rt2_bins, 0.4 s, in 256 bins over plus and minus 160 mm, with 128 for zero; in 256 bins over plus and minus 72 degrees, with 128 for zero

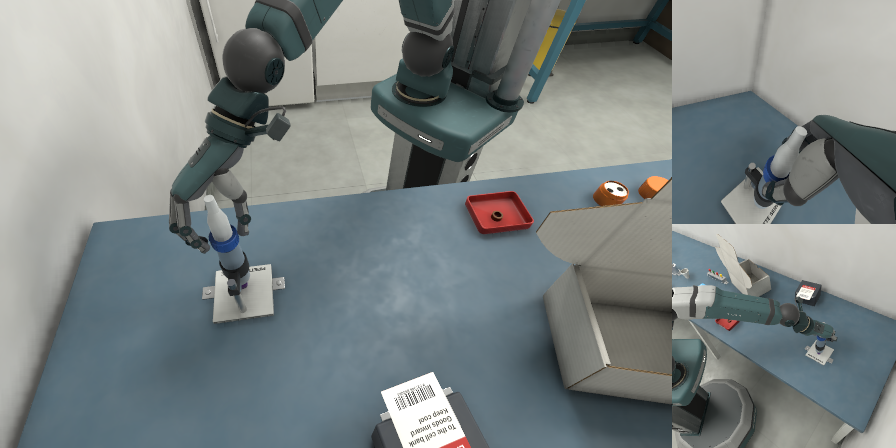R 700 139 159, 9 35 -93, 96 -29 -1, 42, tips 15 17 125, 21 74 125, 4 75 125. Base. Camera 793 480 576, -43 -46 -78, -74 68 0

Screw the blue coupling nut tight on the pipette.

0 126 130 127 77 140 196 133 128 129 128 128 128 128 128 129 129 128 128 128
